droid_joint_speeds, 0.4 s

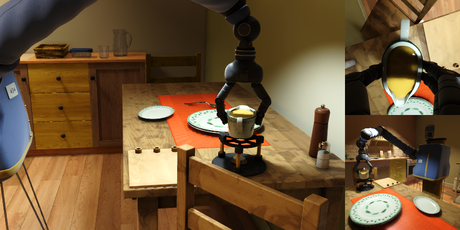R joints 129 26 -132 90 -70 34 -9, 845 -227 909, -2 -3 -100, -91 41 0, 76, tips 0 -52 176, 15 46 178, -15 47 178. Torso joints 454. Base. Camera 430 -1298 1254, 18 94 -29, 98 -18 1

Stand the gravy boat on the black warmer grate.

[-0.02, 0.01, 0.00, 0.01, 0.02, -0.02, 0.01, 0.60, 0.000, 0.000, 0.000, 0.000, 0.000, 0.000, 0.000, 0.000, 0.000, 0.001, 0.000, 0.000, 0.000]
